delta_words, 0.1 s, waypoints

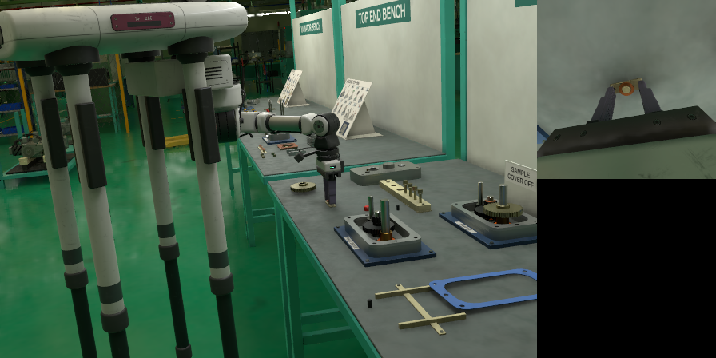R 147 467 1628, 0 100 0, -15 0 99, 41. Base. Camera 1309, -2 23 97, 100 9 0

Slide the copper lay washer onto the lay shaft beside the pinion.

R up 1 tipaway 0 close 40 B500500500
